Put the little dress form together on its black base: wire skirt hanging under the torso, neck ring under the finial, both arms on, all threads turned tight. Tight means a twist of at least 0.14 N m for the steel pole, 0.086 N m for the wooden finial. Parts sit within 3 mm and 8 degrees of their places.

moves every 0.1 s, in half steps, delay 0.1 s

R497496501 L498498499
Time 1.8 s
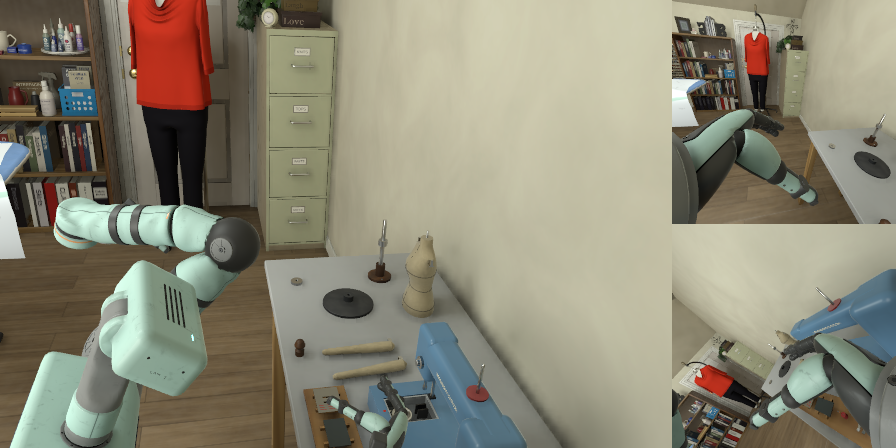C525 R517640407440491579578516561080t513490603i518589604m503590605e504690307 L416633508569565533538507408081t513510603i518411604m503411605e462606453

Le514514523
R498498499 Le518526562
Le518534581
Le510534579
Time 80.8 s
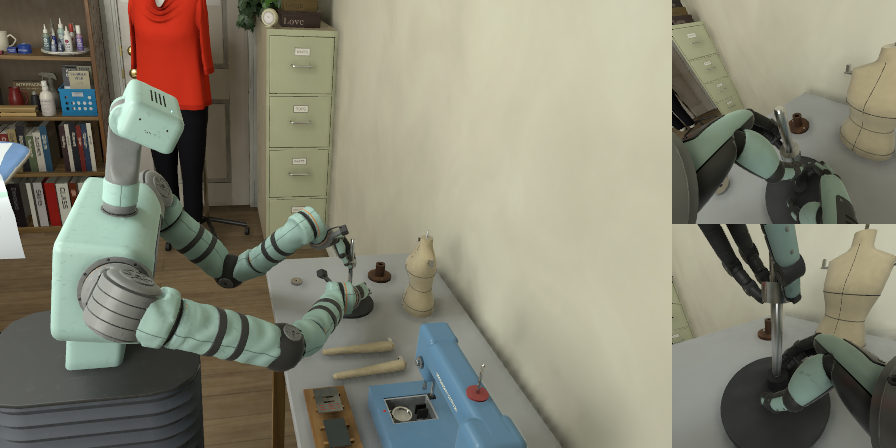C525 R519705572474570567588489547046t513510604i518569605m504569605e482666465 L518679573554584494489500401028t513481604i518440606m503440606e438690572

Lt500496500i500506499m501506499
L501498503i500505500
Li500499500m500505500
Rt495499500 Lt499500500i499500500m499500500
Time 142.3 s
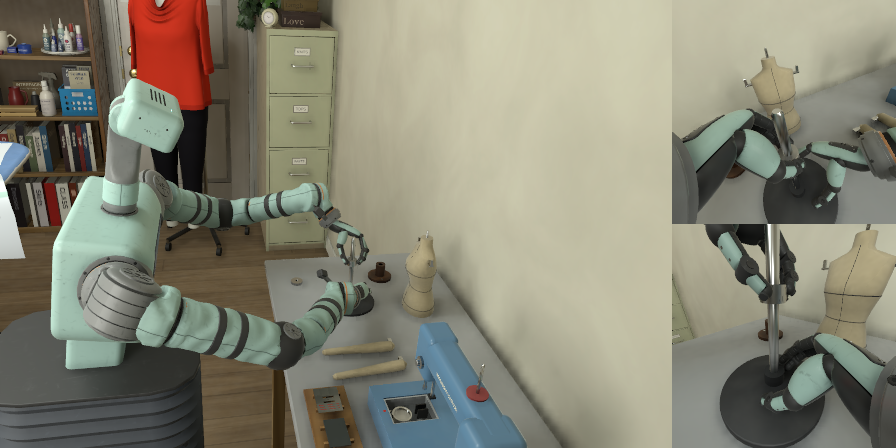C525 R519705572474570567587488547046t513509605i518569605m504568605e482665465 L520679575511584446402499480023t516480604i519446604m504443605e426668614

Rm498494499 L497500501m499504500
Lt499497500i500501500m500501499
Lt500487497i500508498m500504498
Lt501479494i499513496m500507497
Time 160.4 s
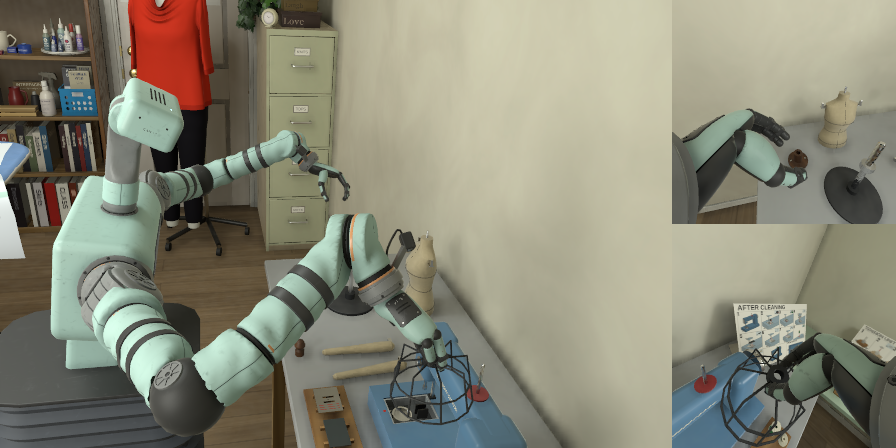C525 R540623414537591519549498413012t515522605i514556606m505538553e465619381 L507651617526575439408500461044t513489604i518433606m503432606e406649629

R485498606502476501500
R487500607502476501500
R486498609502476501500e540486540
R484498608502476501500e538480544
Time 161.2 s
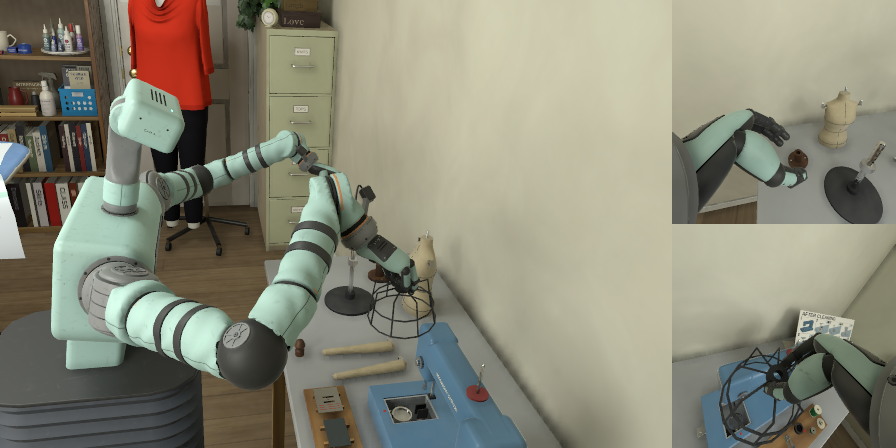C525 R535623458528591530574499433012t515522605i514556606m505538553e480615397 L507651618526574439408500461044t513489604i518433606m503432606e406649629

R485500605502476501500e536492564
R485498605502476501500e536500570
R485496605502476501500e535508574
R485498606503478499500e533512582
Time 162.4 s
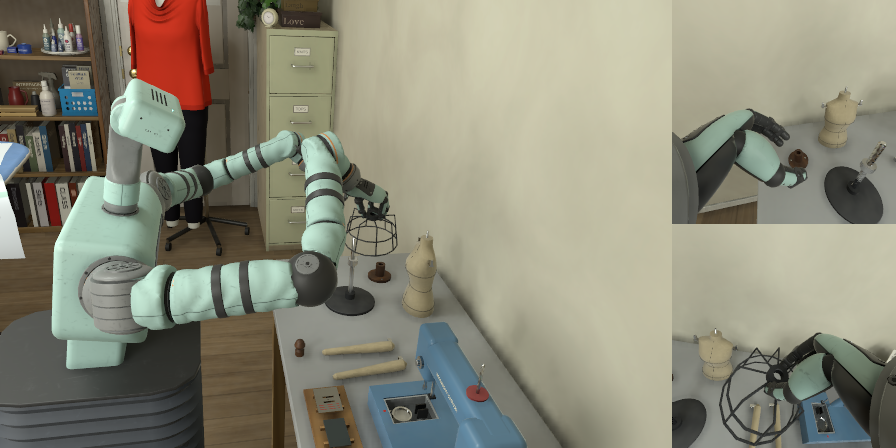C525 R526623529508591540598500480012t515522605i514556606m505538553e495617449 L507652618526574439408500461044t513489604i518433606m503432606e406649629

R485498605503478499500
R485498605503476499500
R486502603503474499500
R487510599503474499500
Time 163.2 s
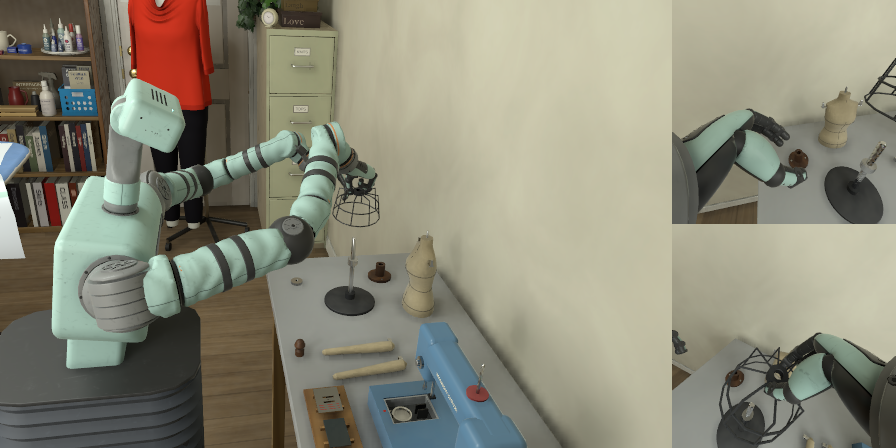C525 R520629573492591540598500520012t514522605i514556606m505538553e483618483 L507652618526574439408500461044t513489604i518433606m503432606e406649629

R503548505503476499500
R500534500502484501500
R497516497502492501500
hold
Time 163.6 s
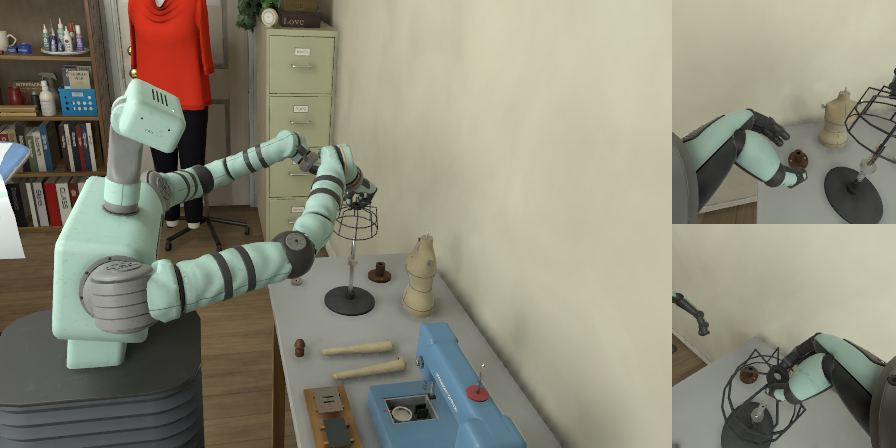C525 R520640576485591539593499538012t513522605i514556606m505538553e484626482 L507652618526574439408500461044t513489604i518433606m503432606e406649629

hold
hold
hold
hold
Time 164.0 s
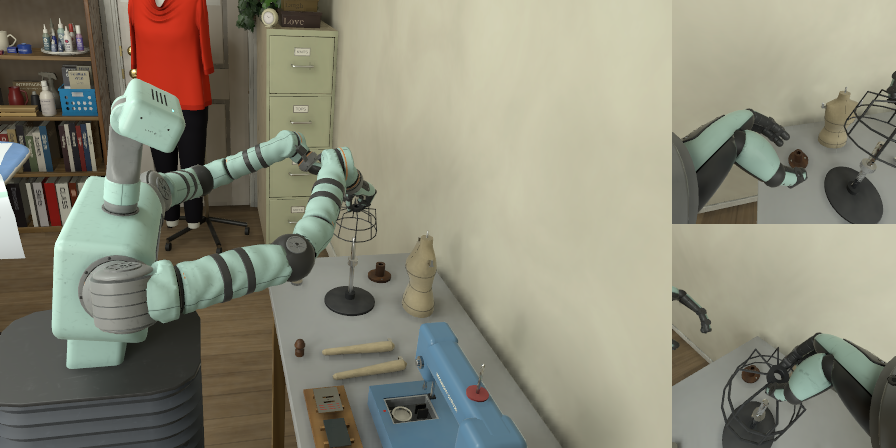C525 R520641576484591539592499539012t513522605i514556606m505538553e484627482 L507652618526574439408500461044t513489604i518433606m503432606e406649629

R497498495 L497496495
R498498493t503519494 L498494493
hold
hold
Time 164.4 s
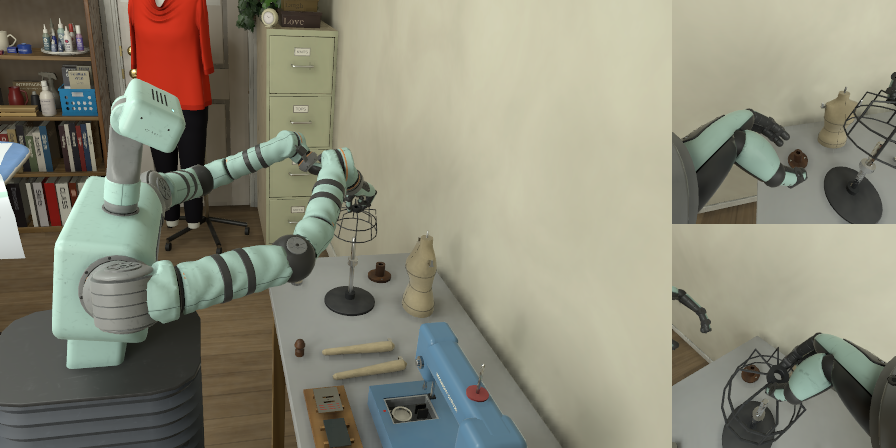C525 R520641576484591539592499539012t513522605i514556606m505538553e485627481 L507651617526574439408500461044t513489604i518433606m503432606e406649629

hold
R496516494492500498500
R494538494485500495500
R496550494485500495500
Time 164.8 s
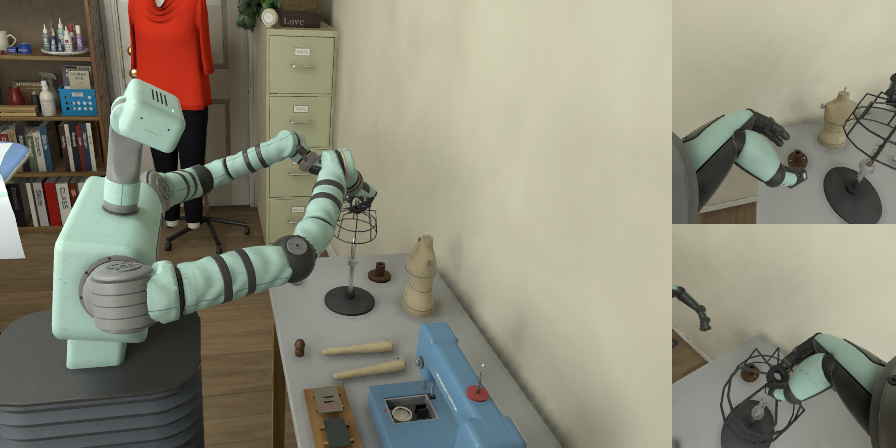C525 R520643575485591537592500539012t514522605i514556606m505538553e485627481 L507651617526574439408500461044t513489604i518433606m503432606e406649629

R495554496490500497500
R497548497
R497538495498500499500
R497518495
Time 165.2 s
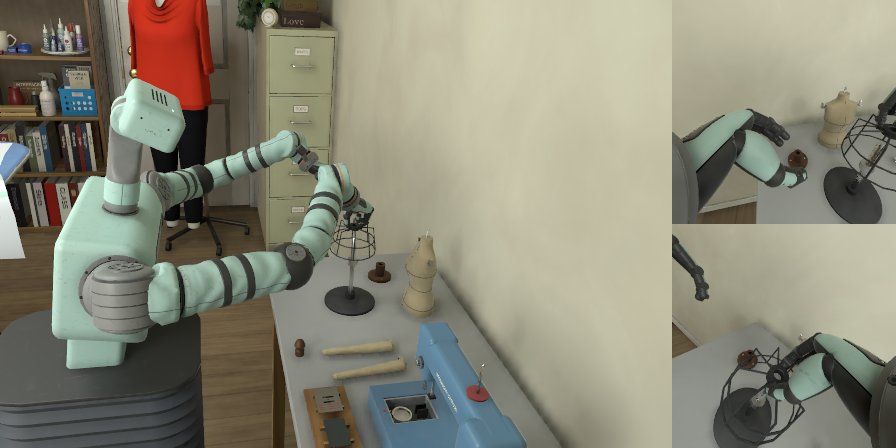C525 R520655575487594530592500539012t514522605i514556606m505538553e484633482 L507651617526574439408500461044t513489604i518433606m503432606e406649629

R497502497
hold
R497496497
hold
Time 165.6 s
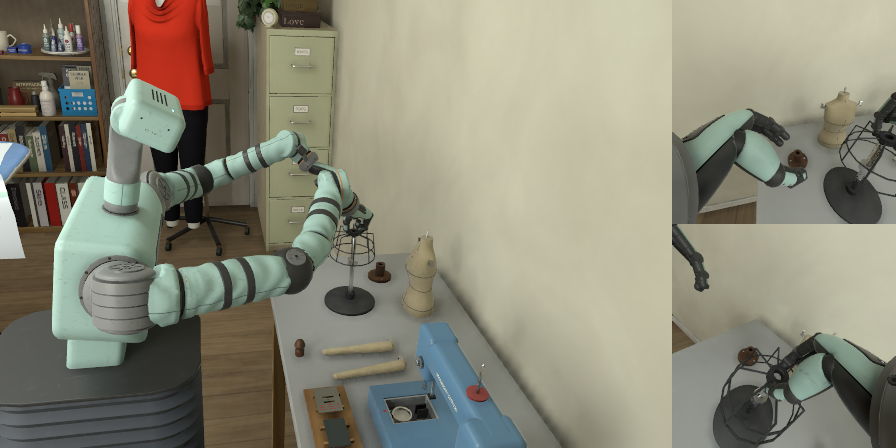C525 R520658575487595530592500539012t514522605i514556606m505538553e484634482 L507651617526574439408500461044t513489604i518433606m503432606e406649629

R499500497501500498500
R498502499499500497500
R496504499
R496506499
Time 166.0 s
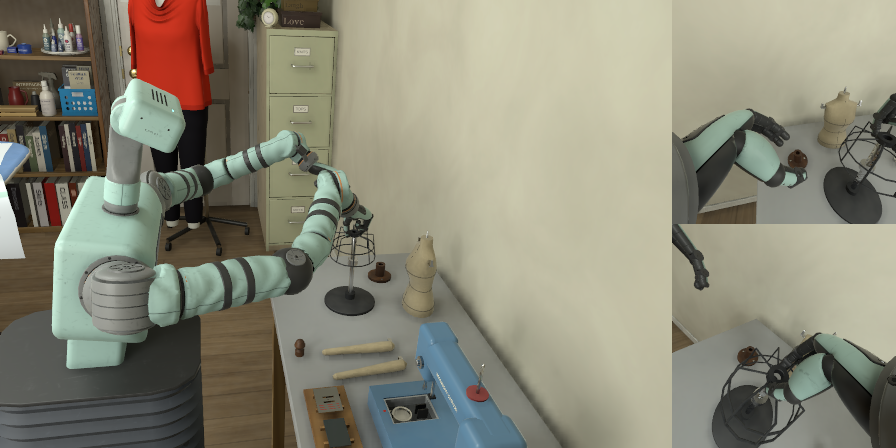C525 R520659575488595529592500539012t514522605i514556606m505538553e483635483 L507651617526574439408500461044t513489604i518433606m503432606e406649629

R497508497
R497508497
R497506497
R497508497
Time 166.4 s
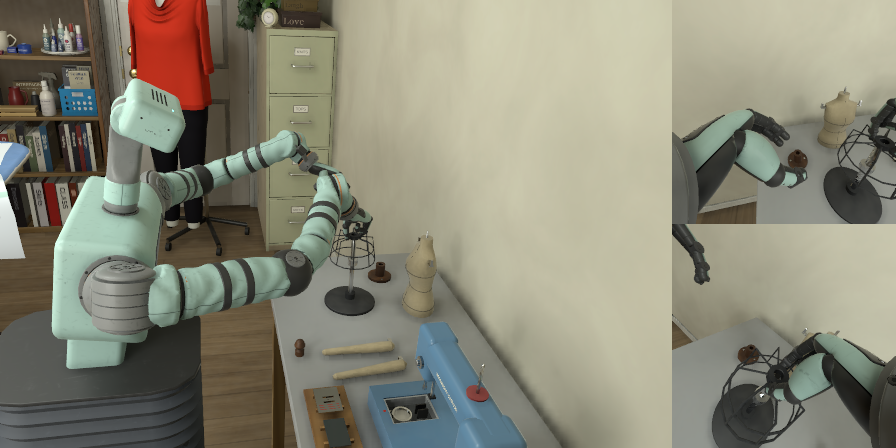C525 R520661575488595529592500539012t514522605i514556606m505538553e483636482 L507651617526574439408500461044t513489604i518433606m503432606e406649629

R497510497
R497508497
R495506496
R497506497
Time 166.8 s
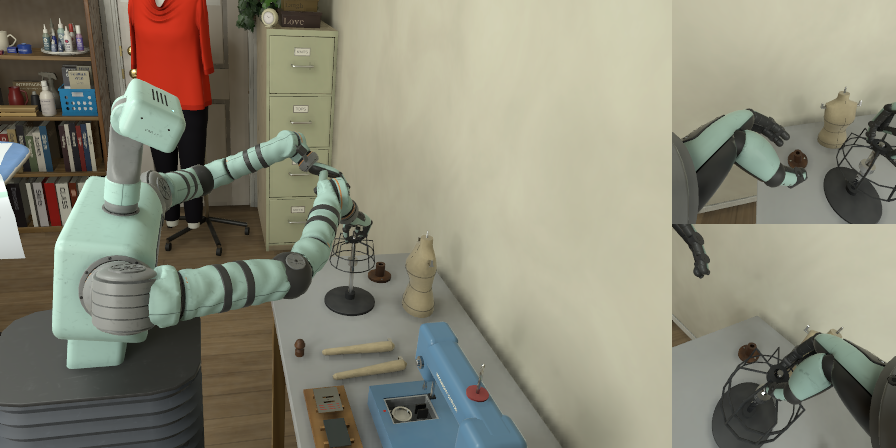C525 R520663576488595529592500539012t514523605i514557606m505538553e483637482 L507651617526574439408500461044t513489604i518433606m503432606e406649629

R497508497
R497508497
R497506495
R497506495
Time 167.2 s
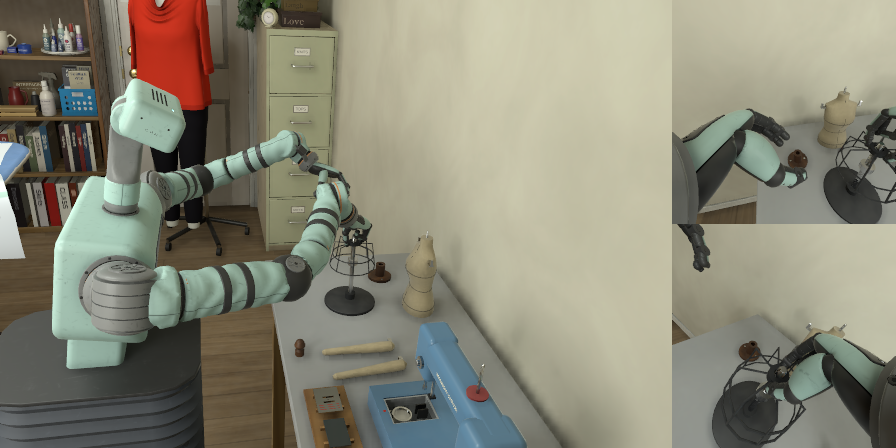C525 R520666576488595529592500539012t514523605i514557606m505538553e483638482 L507651617526574439408500461044t513489604i518433606m503432606e406649629

R497508497
R497508497
R497506497
R497506497
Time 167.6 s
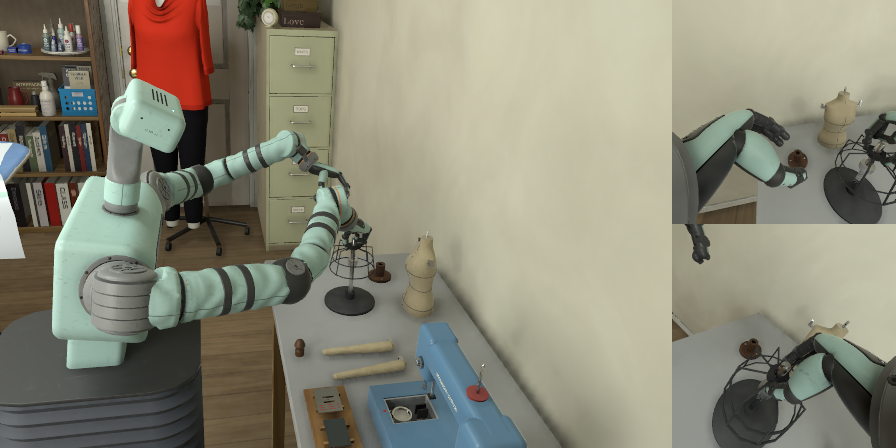C525 R520668575488595529592500539012t514523605i514557606m505538553e483640482 L507651617526574439408500461044t513489604i518433606m503432606e406649629

R497508497
R497508497
R497508497
R497506495
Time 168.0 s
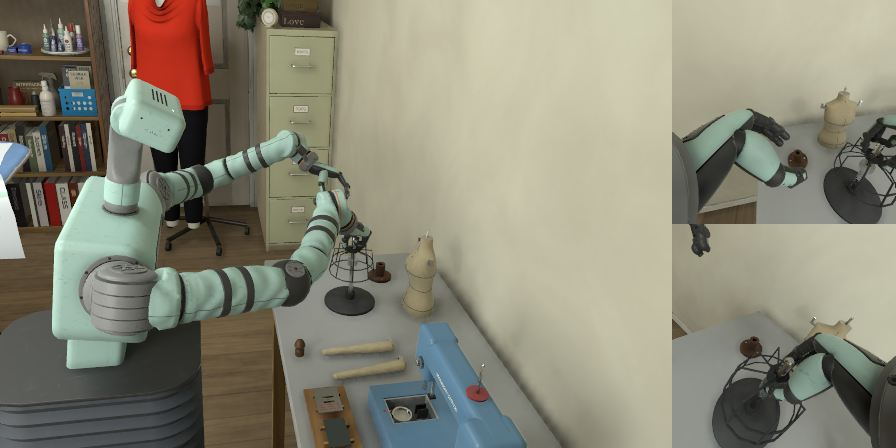C525 R520671576488595529592500539012t514523605i514557606m505538553e483641482 L507651617526574439408500461044t513489604i518433606m503432606e406649629

R497506495
R497506497
R497508497
R497508497
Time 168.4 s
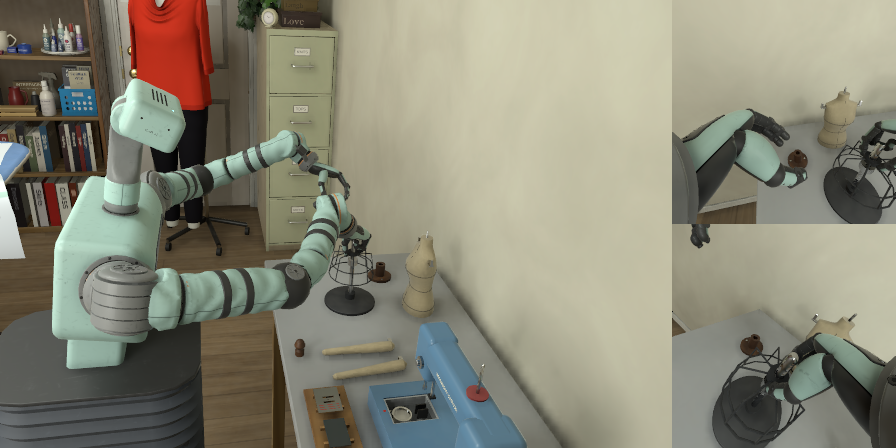C525 R520673575488595529592500539012t514523605i514557606m505538553e483643482 L507651617526574439408500461044t513489604i518433606m503432606e406649629

R497508497
R497506497
R497504497
hold
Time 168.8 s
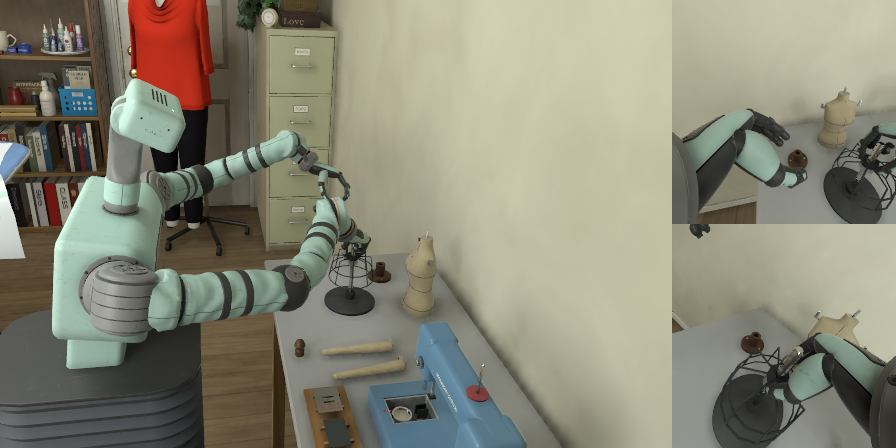C525 R520676575488595529592500539012t514523605i514557606m505538553e482644482 L507651617526574439408500461044t513489604i518433606m503432606e406649629

R497500497
R497500497
R497500497
R497502497
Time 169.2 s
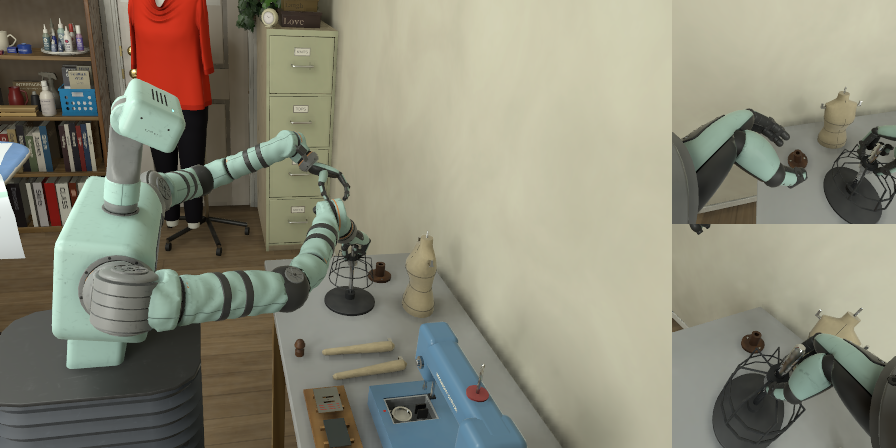C525 R520676575488595529592500539012t514523605i514557606m505538553e482644482 L507651617526574439408500461044t513489604i518433606m503432606e406649629

hold
R499496497
R497496497
hold
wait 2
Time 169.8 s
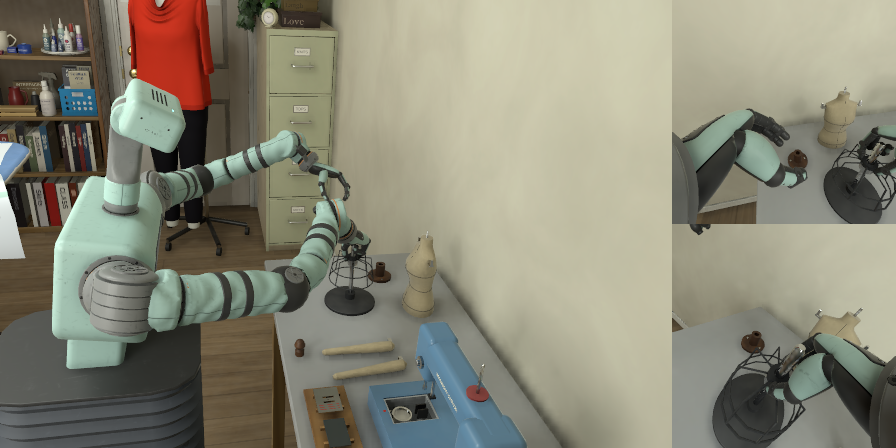C525 R520676575488595529592500539012t514523605i514557606m505538553e482644482 L507651617526574439408500461044t513489604i518433606m503432606e406649629

hold
Rt502515496i501485496
Rt501506499i500494499
Rt500499500i500501500
Rt500499500
Rt500498500i501501500
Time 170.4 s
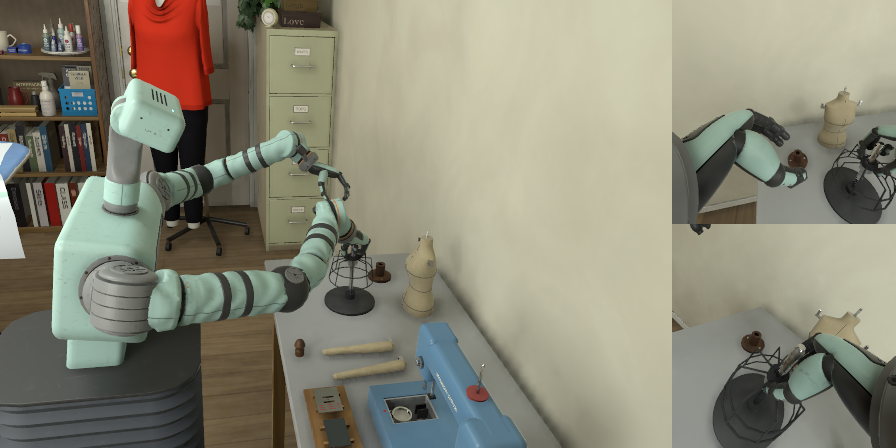C525 R520676575488595529592500539014t514522605i514559606m505538553e482644482 L507651617526574439408500461044t513489604i518433606m503432606e406649629

Rt500498500i501501500
Rt500494500i500504500m500500501
Rt499491499i499507499m500499504
R497496497i499505499m500500505
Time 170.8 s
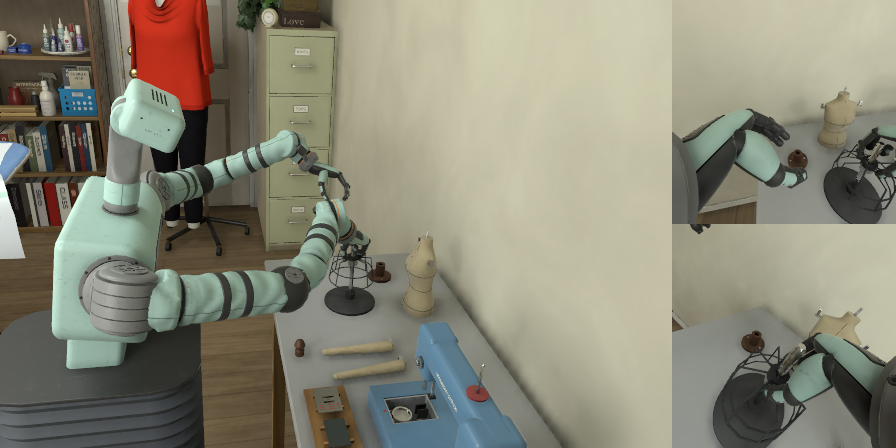C525 R520677575488595529592500539019t514518605i514562606m505538554e482644482 L507651617526574439408500461044t513489604i518433606m503432606e406649629

Rt499497500i499502500m500500505
Ri499499500m500500505
Rt500501500m500499504
R499494496t500501500
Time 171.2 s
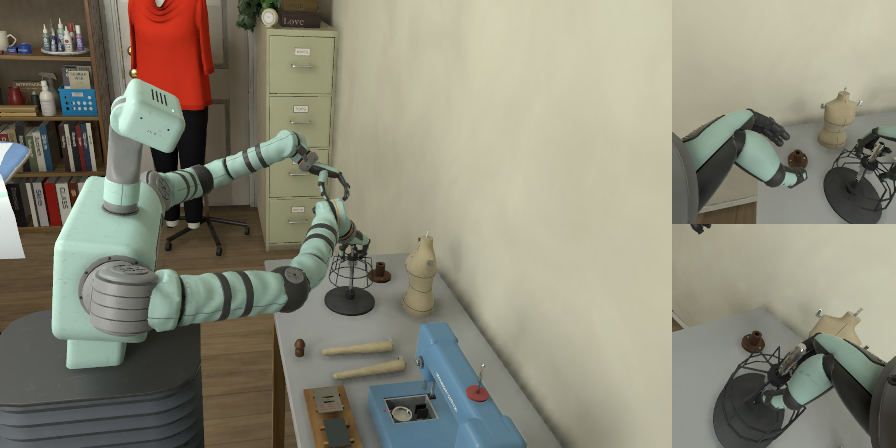C525 R520677575488595529592500539025t513513604i513565605m505537561e482644482 L507651617526574439408500461044t513489604i518433606m503432606e406649629

R501478492
R500460485m500500501
R502448482
R504444480
